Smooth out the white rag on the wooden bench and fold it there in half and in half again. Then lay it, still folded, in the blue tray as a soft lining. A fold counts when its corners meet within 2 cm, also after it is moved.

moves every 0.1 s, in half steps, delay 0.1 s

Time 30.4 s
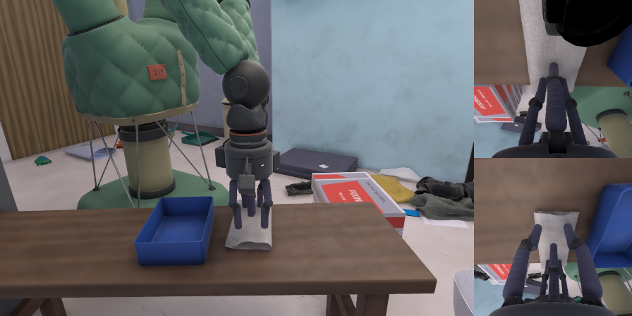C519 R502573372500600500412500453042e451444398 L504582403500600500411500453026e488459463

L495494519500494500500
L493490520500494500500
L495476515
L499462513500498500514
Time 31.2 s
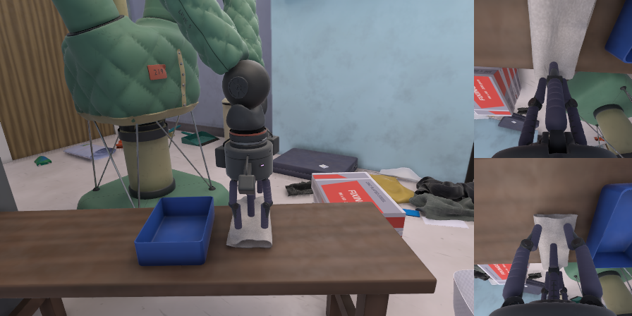C519 R502573372500600500412500453042e451444398 L504575409500600500413500451034e493448464

L511478524
hold
hold
hold
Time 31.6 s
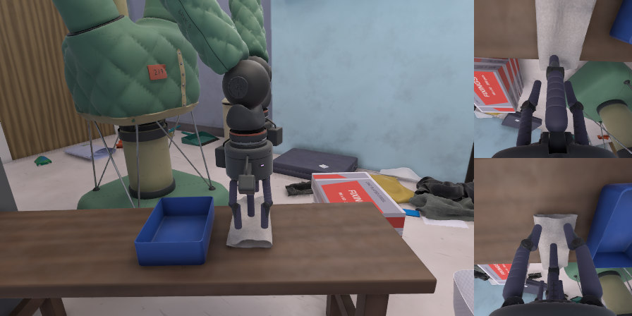C519 R502573372500600500412500453042e451444398 L506572412500600500412500453050e496442466

hold
R500496506 L515490511500504500503
R499494513 L533482526500510500514
R499492526 L563468546500518500500
R499488537498500501500 L587458565500524500526
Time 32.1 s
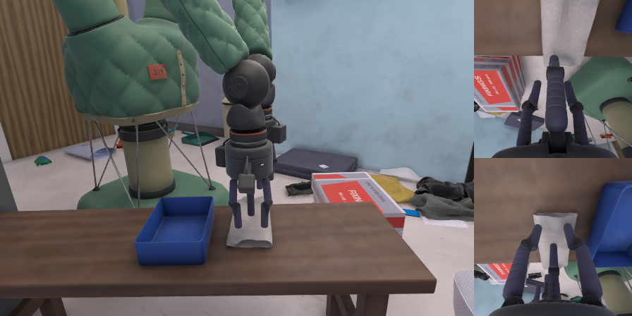C519 R502573374500600500412500453042e452444398 L510570415500600500410500456050e498441467

R500488551494500500500 L607448577500528500500
R500488562489500500500 L616444584500530500532
R499488575485500499500e526464522 L619444585500532500500
R497488582481500501500 L619444587500532500512
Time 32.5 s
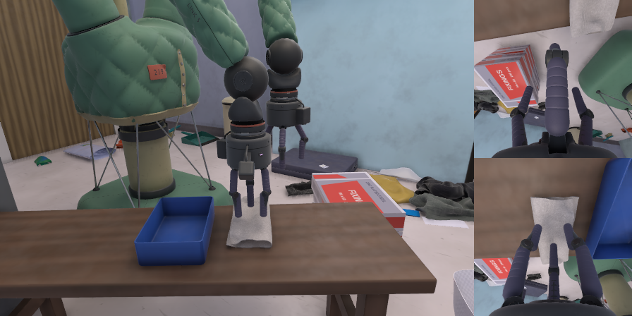C519 R502571382500600496412498453042e453439400 L527562427500600500404500471087e509433477

R498488589478500500500 L617446586500532500500
R498486589478500500500 L613446581502530499508
R498488589478500500500 L592456567502524499500
R496488583478500500500 L566466549502518499500
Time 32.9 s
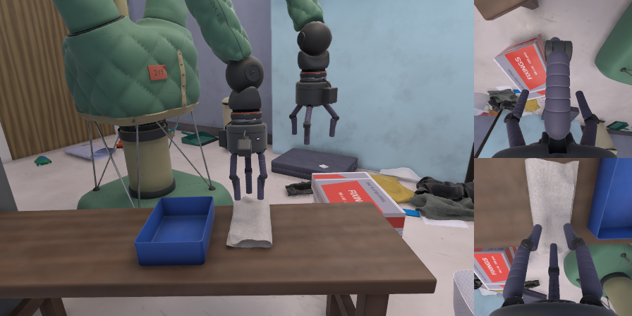C519 R502570396499599484412492453042e458433406 L547554441500600500401500489102e520426489

R496490568483500500500 L537480529
R497492548487502501500 L518488512
R498494529
hold
